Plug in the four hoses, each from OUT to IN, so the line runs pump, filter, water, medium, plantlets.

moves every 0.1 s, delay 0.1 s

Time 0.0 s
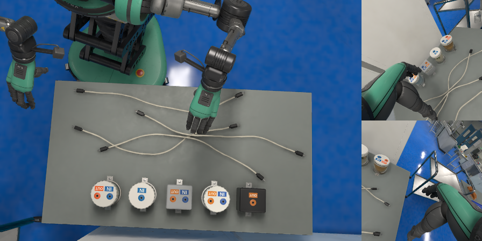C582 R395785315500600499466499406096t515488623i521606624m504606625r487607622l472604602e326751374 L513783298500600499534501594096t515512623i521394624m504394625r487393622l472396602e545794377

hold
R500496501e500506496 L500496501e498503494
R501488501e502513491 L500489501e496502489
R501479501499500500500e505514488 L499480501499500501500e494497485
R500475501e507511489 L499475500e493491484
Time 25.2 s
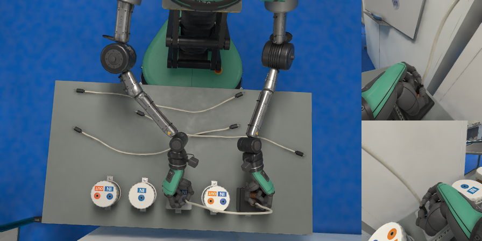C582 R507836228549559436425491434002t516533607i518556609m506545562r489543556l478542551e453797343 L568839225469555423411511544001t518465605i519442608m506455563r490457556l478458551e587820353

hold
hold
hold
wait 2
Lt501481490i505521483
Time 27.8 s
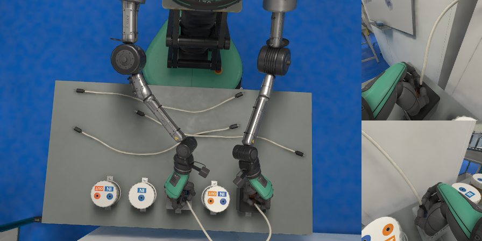C582 R508839228537577448425491434002t519534606i519557608m506545562r489543556l478542551e462792339 L568843225481578440411512544002t520465606i518442607m506455563r490457556l478458551e581813346

hold
Rt500522488i505478484
Lt499481489i505521483
hold
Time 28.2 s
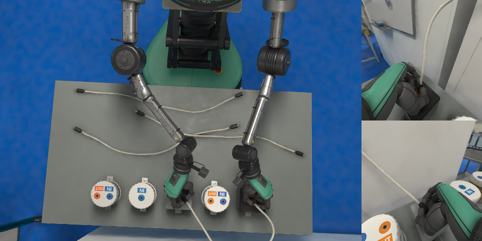C582 R507841228536578448425491434000t518536604i518557609m506545562r489543556l478542551e462792340 L568843225481578440411512544002t520465606i518442607m506455563r490457556l478458551e581813346

Ri505477482
hold
hold
hold
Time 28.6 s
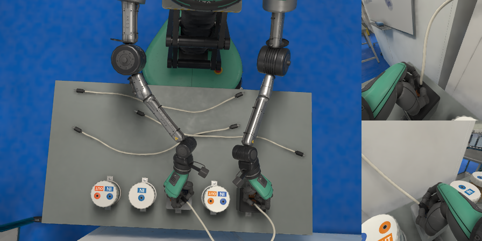C582 R507841228536578448425491434000t517536604i519557609m506545562r489543556l478542551e462792340 L568843225481578440411512544002t520465606i519442607m506455563r490457556l478458551e581813346

hold
Rt504520489i505476481
hold
hold
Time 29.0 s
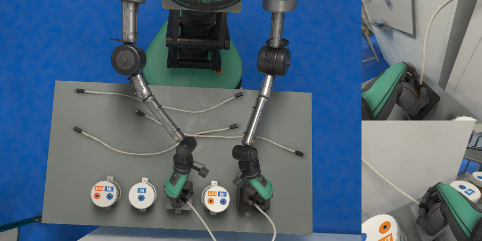C582 R507841228536578448425491434000t516536604i519557609m506545562r489543556l478542551e462792340 L568843225481578440411512544002t520465606i519442607m506455563r490457556l478458551e581813346

hold
hold
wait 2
Rt505520490
hold
